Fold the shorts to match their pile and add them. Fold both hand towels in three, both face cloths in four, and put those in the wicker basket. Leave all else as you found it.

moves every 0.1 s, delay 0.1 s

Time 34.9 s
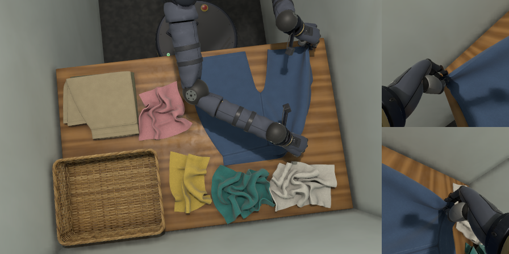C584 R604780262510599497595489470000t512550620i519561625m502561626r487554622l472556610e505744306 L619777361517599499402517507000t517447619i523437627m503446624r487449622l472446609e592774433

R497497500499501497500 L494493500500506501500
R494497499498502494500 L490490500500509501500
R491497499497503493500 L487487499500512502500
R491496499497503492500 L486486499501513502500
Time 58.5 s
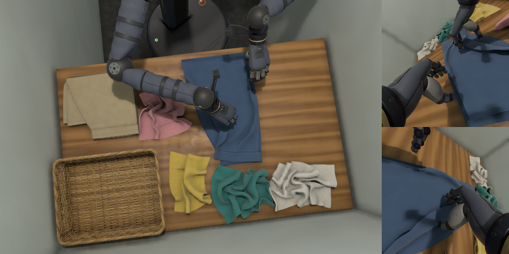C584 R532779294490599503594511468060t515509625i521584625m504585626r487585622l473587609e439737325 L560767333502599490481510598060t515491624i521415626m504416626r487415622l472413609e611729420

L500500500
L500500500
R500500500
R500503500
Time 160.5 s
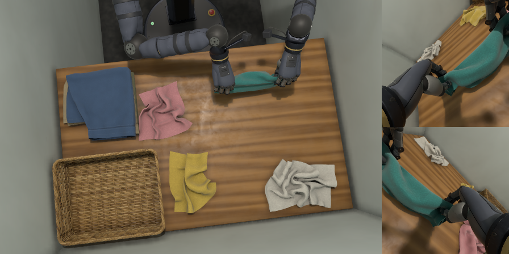C584 R535763317503599490529490405003t518544622i520563626m505561626r487554622l473555609e451749350 L585763324499599490505510599006t521457622i520435627m505439626r488445622l472444609e614754419

R494482492497500499500 L496482491496500500500
R493478490496500499500 L495478490496500500500
R492476489495500499500 L495475489495500500500
R492475489495501499500 L494475488495500500500
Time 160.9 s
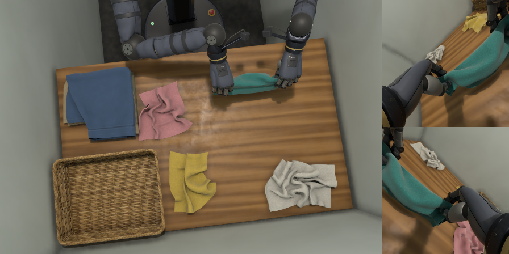C584 R533756314505599485530484406003t519544622i522562626m503560626r487553622l473554609e450746348 L583756320499599485505515599006t521457622i520435627m505439626r488445622l472444609e614753415

R493476489495501498500 L494475488495500500500
R493477489495500498500e493488494 L495476488495499500500
R494481491496500499500e494488494 L495480490495499500500
R496486494 L496485493
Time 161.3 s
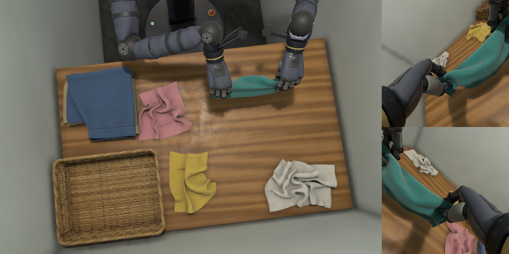C584 R530746309507597478529477407003t519544622i522563626m503560626r487553622l473554609e447742346 L581746315499598478505522597006t521457622i520434627m505439626r488445622l472444609e612751409

R498492497499500500500 L499492497498500500500m500515493
R499497500
hold
hold
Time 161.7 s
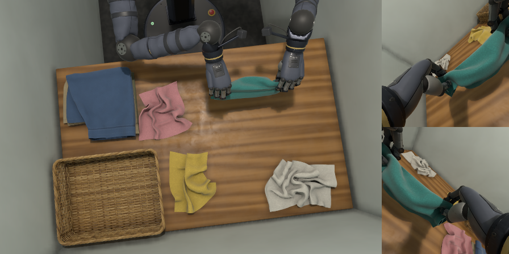C584 R529743308507597477529476407003t519544622i522563626m503560626r487553622l473554609e447739344 L580743314499597476505524597006t521457622i520434627m505439626r488445622l472444609e611750406

hold
hold
hold
B500500499
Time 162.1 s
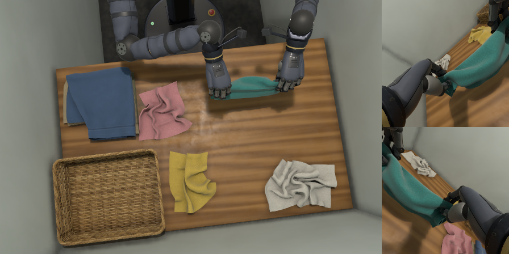C584 R529743308507597477529476407003t519544622i522563626m503560626r487553622l473554609e447739344 L580743314499597476505524597006t521457622i520434627m505439626r488445622l472444609e611750406

B500500494
B500500485
L500499500 B500500474
R498500499 L499499499 B500500464
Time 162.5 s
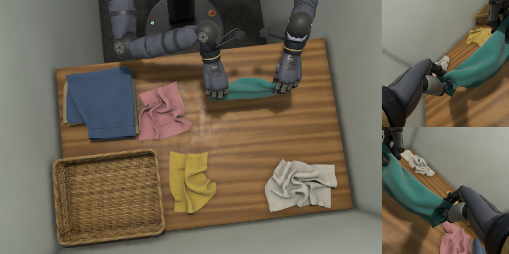C584 R526743307506597477526476406003t519544622i522563626m503560626r487553622l473554609e445739345 L576743311498597476508524597006t521457622i520434627m505439626r488445622l472444609e610750404

R497500499 L498499499 B500500454
B500500446
B500500438
Lr500502500 B500500432
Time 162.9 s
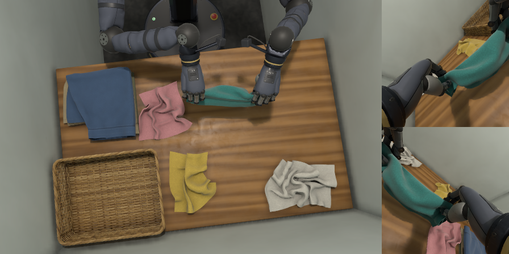C584 R504743303503597476512476404003t519544622i523563626m503560626r487553622l473554609e431739352 L555743300495597477522524595005t521457622i520434627m504439626r488445622l472444609e603750389

Rt503535478 B500500427
L499499500 B501500423
R498500501 B501500420
B500500419
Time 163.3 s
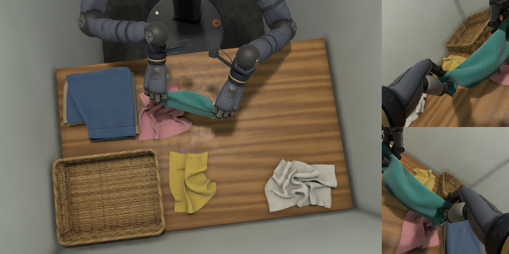C584 R472743304498597476491476403003t518544622i523563626m503560626r487553622l473554609e412739367 L521743290489597478542524587005t523456622i520434627m504440626r488446622l472444609e588750366

B500500420
R500499501 Ll500501500 B501500422
B501500425
Lt498466479 B500500430
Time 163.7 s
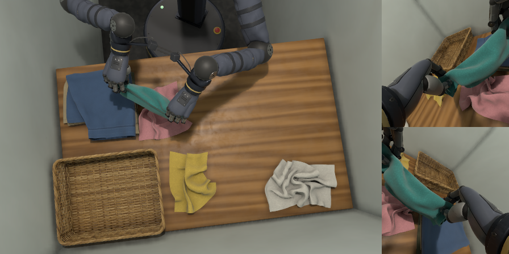C584 R438743313492597477468476408003t517544622i523562626m503561626r487553622l473554609e395739389 L482743287485597481561524575004t524456621i520434627m504440626r488446622l472445609e565750345

L501500500 B500500436
B501500444
Li500532487 B501500452
R501500500 L502500499 B500500461
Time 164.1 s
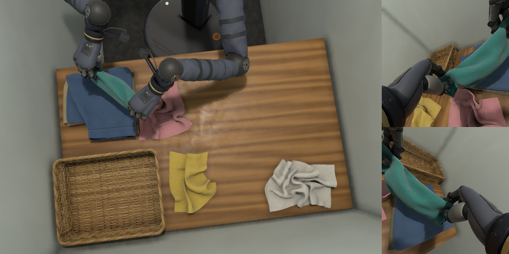C584 R414743325488597479452476416003t517544622i523562626m503561626r487553622l473554609e385739408 L453743292482597484574524562003t525456621i519434627m505441626r488446622l472445609e544750333

R501500500 B500500470
B500500481
R501500500 L502500499r500501500 B501500493
R501500499 L503500498 B505500506
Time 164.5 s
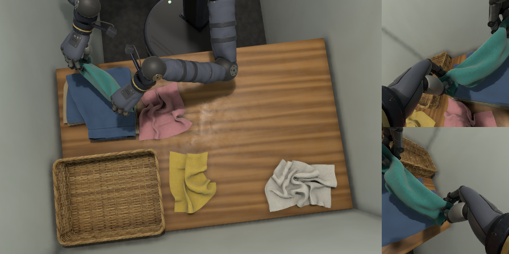C584 R404743331486597480445476420003t516544622i523562626m503561626r487553622l473554609e382739419 L441743296480597486579524556003t525456621i520435627m505441626r488446622l472445609e533750328

B512501519
L501501498 B522501533
R500501497500500500500 L501502497 B531501544
R500502497 B538502553
